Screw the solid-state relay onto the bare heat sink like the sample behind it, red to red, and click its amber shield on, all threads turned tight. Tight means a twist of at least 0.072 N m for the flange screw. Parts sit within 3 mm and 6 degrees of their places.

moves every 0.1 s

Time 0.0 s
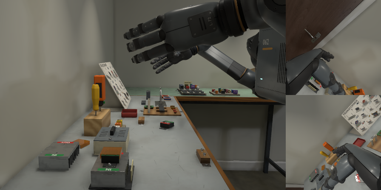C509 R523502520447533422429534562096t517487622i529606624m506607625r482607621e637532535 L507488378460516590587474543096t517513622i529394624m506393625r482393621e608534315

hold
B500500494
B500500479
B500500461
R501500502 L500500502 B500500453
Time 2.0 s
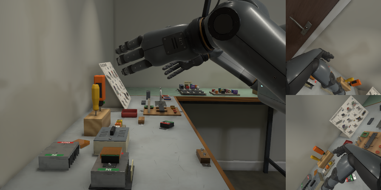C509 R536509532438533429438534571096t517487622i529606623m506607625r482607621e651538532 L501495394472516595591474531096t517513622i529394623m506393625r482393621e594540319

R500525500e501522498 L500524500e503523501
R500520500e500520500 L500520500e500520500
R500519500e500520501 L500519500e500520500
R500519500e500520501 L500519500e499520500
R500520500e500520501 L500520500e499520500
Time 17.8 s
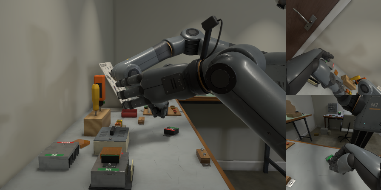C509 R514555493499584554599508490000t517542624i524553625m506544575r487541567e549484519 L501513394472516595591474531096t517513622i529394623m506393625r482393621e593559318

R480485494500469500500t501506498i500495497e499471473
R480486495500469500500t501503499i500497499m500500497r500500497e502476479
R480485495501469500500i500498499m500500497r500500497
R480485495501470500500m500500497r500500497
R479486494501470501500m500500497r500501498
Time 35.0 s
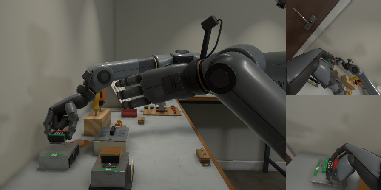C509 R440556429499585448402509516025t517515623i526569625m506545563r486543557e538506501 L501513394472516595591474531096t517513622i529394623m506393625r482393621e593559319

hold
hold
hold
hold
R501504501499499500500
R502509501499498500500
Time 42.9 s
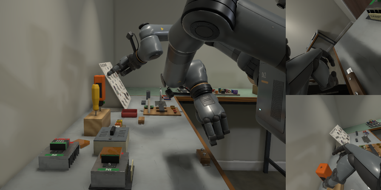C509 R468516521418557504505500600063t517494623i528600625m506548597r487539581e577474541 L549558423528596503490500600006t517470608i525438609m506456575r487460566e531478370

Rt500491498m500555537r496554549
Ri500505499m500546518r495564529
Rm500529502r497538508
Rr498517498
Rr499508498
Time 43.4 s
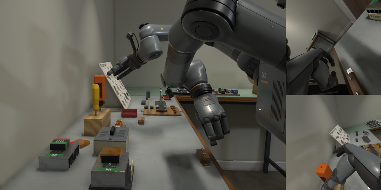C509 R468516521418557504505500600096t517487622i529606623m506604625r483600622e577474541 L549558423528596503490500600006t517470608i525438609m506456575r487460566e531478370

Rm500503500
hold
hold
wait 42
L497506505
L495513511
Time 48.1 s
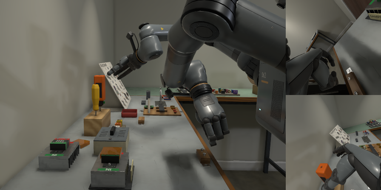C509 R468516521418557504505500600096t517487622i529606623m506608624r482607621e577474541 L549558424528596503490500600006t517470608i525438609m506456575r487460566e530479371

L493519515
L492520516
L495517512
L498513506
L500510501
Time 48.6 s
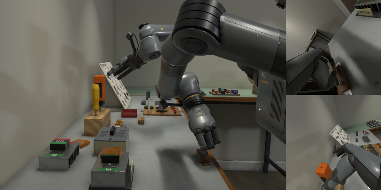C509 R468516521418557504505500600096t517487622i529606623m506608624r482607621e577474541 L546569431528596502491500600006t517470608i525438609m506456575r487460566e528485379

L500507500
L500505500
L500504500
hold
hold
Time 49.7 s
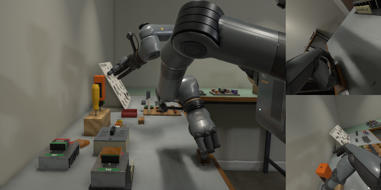C509 R468516521418557504505500600096t517487622i529606623m506608624r482607621e577474541 L546571431527596502490500600006t517470608i525438609m506456575r487460566e527486379

hold
Lt500500499i500499501
hold
L500500500
L500498500
L501497500i500499501
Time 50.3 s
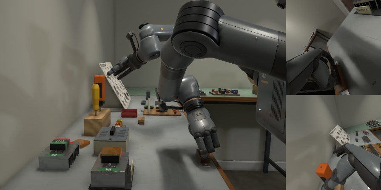C509 R468516521418557504505500600096t517487622i529606623m506608624r482607621e577474541 L546571431527596503490500600006t517470607i525438609m506456575r487460566e527486379

Lt500500501
Li500500499
hold
hold
hold
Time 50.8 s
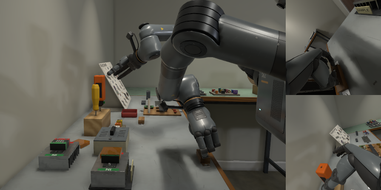C509 R468516521418557504505500600096t517487622i529606623m506608624r482607621e577474541 L546570431528596503490500600007t517470608i525437609m506456575r487460566e527486379

hold
Lt500496500i500503501
Lt500495500i500504501
Li500505500
Lt500497500i500506500
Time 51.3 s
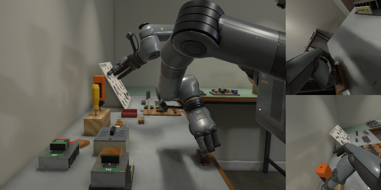C509 R468516521418557504505500600096t517487622i529606623m506608624r482607621e577474541 L546570431528596503490500600000t517465608i525442609m506456575r487460566e527486379

Lt500498500i500506500
Lt500498500i500505500
Lt500497500i500505500
Lt500499499i500502498m500500499
Lt501499498i500502497m500500497r500500498
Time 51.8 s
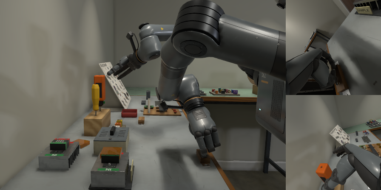C509 R468516521418557504505500600096t517487622i529606623m506608624r482607621e577474541 L546570431528596503490500600000t517465608i525446610m506456575r487460566e527486379

Li500502497r500500497
Lm500500497
Lm500500497r500500497
hold
hold
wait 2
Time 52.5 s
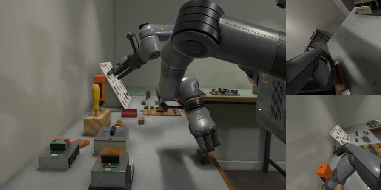C509 R468516521418557504505500600096t517487622i529606623m506608624r482607621e577474541 L546570431528596503490500600000t517465607i525446609m506456570r487460562e527486379

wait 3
L500498500
L500496500
L500495500
L500495500
L500492500
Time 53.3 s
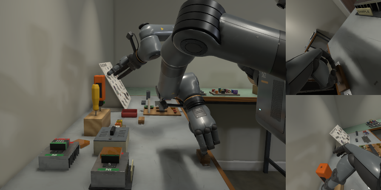C509 R468516521418557504505500600096t517487622i529606623m506608624r482607621e577474541 L546568431528596503490500600000t517465607i525446609m506456570r487460562e528485379

L500490500
L501493500
hold
L500500499
hold
hold
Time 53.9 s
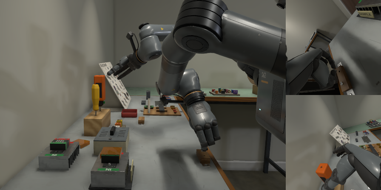C509 R468516521418557504505500600096t517487622i529606623m506608624r482607621e577474541 L546566431528596503490500600000t517465607i525446609m506456570r487460562e528483378

hold
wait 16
Rt500508502i499495501m500498500r500497500 L490490499500504501500
Rt500512502i499491501m500492500r501492500 L479481498500509501500
Ri499491501m500488500r501489500 L468478496500514501500e509479499
Ri499494500m500495500r501494500 L459479495500517501500e513472502
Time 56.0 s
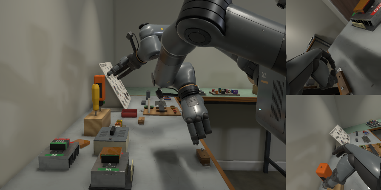C509 R468516521418557504505500600086t517497624i528598625m506600624r483599621e577474541 L537559429527596499503500600000t517465607i525446609m506456570r487460562e530478377

Rm500495500r500496500 L456480495500518501500e514471505
Rt500504500i500497500m500499500 L455482496500519501500e511479503
Rt500499500i500499500m500497500 L453484498501519501500e506489501
Rt500499500 L452487499501519501500t500498499i500501500m500500499r500499499e503496500
L452489500500519501500e501498501
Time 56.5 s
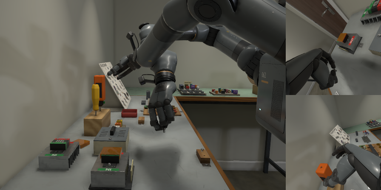C509 R468516521418557504505500600080t517499624i528594624m506596624r483596621e577474541 L512549427524597491537500593000t517465607i525446609m506456570r487460562e535469378

L451492501500519501500e500500503
L450495504501519501500t500497499i500502499
L450497505501520501500
L449500506501520501500
L448502507500519501500
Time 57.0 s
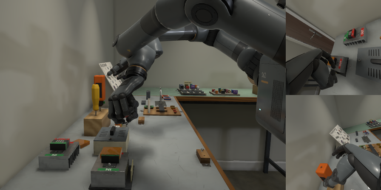C509 R468516521418557504505500600080t517498624i528594624m506595624r483596621e577474541 L485546428519597483568500573000t517465607i525446609m506456569r487459561e533472380

L448504508500519500500
L448505509500520500500
L448507510500520501500
L447508510501519501500
L447509510500519500500
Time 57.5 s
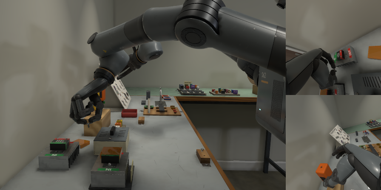C509 R468516521418557504505500600080t517498624i528594624m506595624r483596621e577474541 L456548432512596476589500545000t517465607i525446609m506456569r487459561e529482388

L451511510500518500500
L466516507500513501500
L484519503501507501500
L495513502
hold
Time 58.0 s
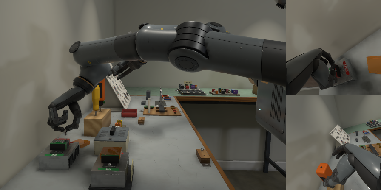C509 R468516521418557504505500600080t517498624i528594624m506595624r483596621e577474541 L441554434508596473596499527000t517465607i525446609m506456569r487459561e527494395

hold
L500501500500500501500
hold
L500500500
hold
hold
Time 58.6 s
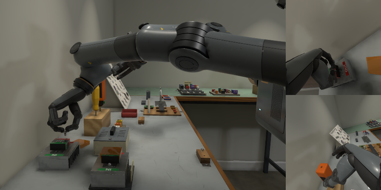C509 R468516521418557504505500600080t517498624i528594624m506595624r483596621e577474541 L440555434507596473596500527000t517465607i525446609m506456569r487459561e527494395

L497503501500499499500
L494506502500497499500
L495509502
L498508500
L500508499
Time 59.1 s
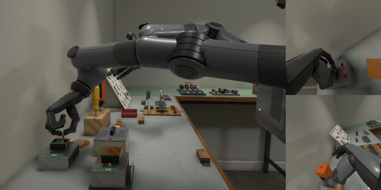C509 R468516521418557504505500600080t517498624i528594624m506595624r483596621e577474541 L439558435509596473596499529000t517465607i525446609m506456569r487459561e528499399

L501507499
hold
L500501500
hold
hold
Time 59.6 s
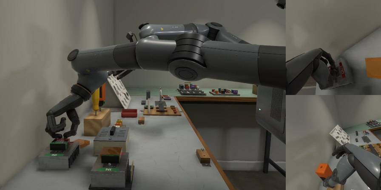C509 R468516521418557504505500600080t517498624i528594624m506595624r483596621e577474541 L439560434508596473596500529000t517465607i525446609m506456569r487459561e527499399

hold
hold
L501501499
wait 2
L500500499t502498500i500503499
L500501499
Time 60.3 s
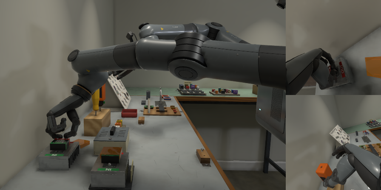C509 R468516521418557504505500600080t517498624i528594624m506595624r483596621e577474541 L439560434508596473596500529000t517465607i525446609m506456569r487459561e527499399

L500502500
L500502500
L500502500
hold
hold
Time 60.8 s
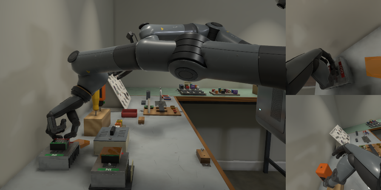C509 R468516521418557504505500600080t517498624i528594624m506595624r483596621e577474541 L439561434508596473596500529000t518465608i525446609m506456569r487459561e527500399

L500500499
L500498500
hold
L501499501
L501500500
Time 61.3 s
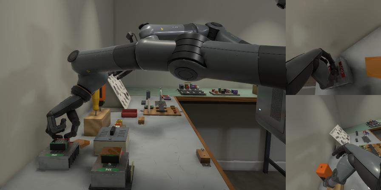C509 R468516521418557504505500600080t517498624i528594624m506595624r483596621e577474541 L439561434509596473596500529000t518465608i525446610m506456569r487459561e527499399

L500501500
hold
L500502500
hold
hold
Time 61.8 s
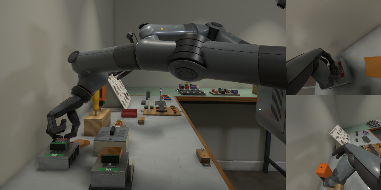C509 R468516521418557504505500600080t517498624i528594624m506595624r483596621e577474541 L439561434508596473596500529000t518465608i525446610m506456569r487459561e527500399

hold
L500500499
L501499499
hold
L500499499
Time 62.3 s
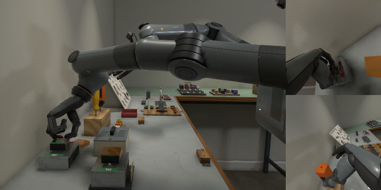C509 R468516521418557504505500600080t517498624i528594624m506595624r483596621e577474541 L439561434509596473596500529000t518465608i525446610m506456569r487459561e527499398

hold
L500500499
L500501499
L500502500t500498498
hold
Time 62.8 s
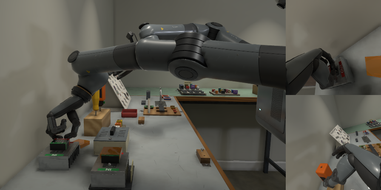C509 R468516521418557504505500600080t517498624i528594624m506595624r483596621e577474541 L439561434508596474596500529000t518465608i525446609m506456569r487459561e527499398

hold
hold
L501499499
L500498499
hold
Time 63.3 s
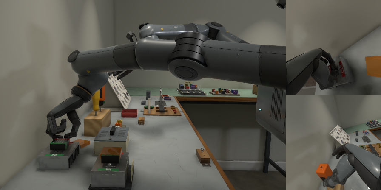C509 R468516521418557504505500600080t517498624i528594624m506595624r483596621e577474541 L439561434508596473596500529000t517465607i525446609m506456569r487459561e527499398

hold
L500500500
L500501500
hold
L500501499
L500501499
hold
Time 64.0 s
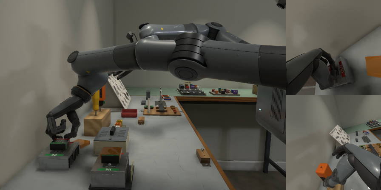C509 R468516521418557504505500600080t517498624i528594624m506595624r483596621e577474541 L439561434508596473596500529000t517465607i525446609m506456569r487459561e527499398

L500501500
hold
hold
L500500500
L500498500
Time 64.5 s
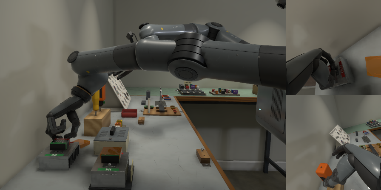C509 R468516521418557504505500600080t517498624i528594624m506595624r483596621e577474541 L439561434508596473596500529000t517465607i525446609m506456569r487459561e527499398

L499498501
hold
L500500501
L500501501
L500502500
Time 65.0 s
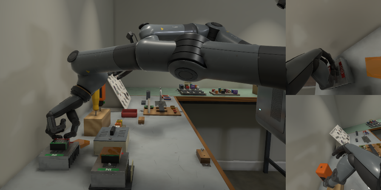C509 R468516521418557504505500600080t517498624i528594624m506595624r483596621e577474541 L439561434509596473596500529000t517465607i525446609m506456569r487459561e527500399

hold
L500501500t500498500i500503498
hold
hold
hold
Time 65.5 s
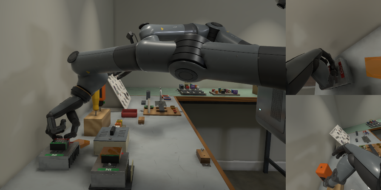C509 R468516521418557504505500600080t517498624i528594624m506595624r483596621e577474541 L439561434508596473596500529000t517466608i524447609m506456569r487459561e527500399

L500499499
L500498499
hold
L500499499
L501500499
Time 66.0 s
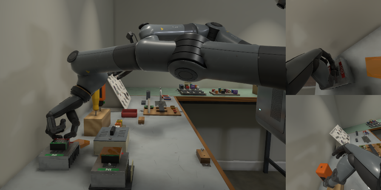C509 R468516521418557504505500600080t517498624i528594624m506595624r483596621e577474541 L439561434509596473596500529000t517466608i524447609m506456569r487459561e527500399

hold
L500501500
L499502500
hold
hold
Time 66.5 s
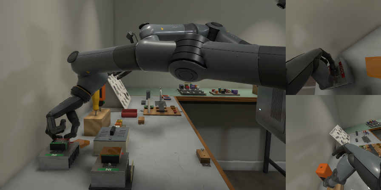C509 R468516521418557504505500600080t517498624i528594624m506595624r483596621e577474541 L439561434508596473596500529000t517466608i524447609m506456569r487459561e527500399

hold
L500500499
L501498500
hold
L501499501
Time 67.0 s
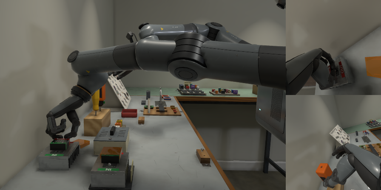C509 R468516521418557504505500600080t517498624i528594624m506595624r483596621e577474541 L439561434509596473596500529000t517466608i524447609m506456569r487459561e527499398

L502500501
L501501501
L500501500
L500502500
hold
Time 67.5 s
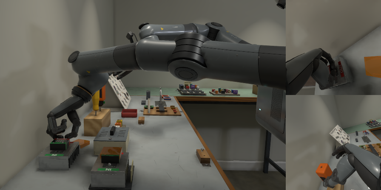C509 R468516521418557504505500600080t517498624i528594624m506595624r483596621e577474541 L439561434508596473596500529000t517466608i524447609m506456569r487459561e527499399

hold
L500500500
L500498500
L499498500i500501500
Lt502496498
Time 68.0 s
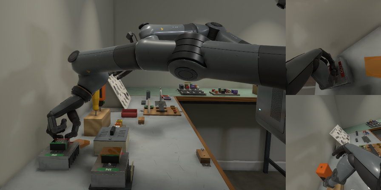C509 R468516521418557504505500600080t517498624i528594624m506595624r483596621e577474541 L439561434509596473596500529000t517466608i524447609m506456569r487459561e527499399

L499500501
L499501501
L500502500
L501502500
hold
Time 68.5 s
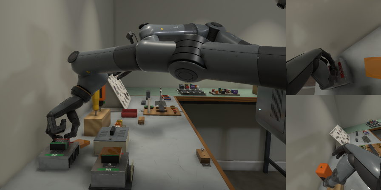C509 R468516521418557504505500600080t517498624i528594624m506595624r483596621e577474541 L439561435508596473596500529000t518465607i525446610m506456569r487459561e527500399

hold
Lt500498499i500503498
hold
hold
L500499499
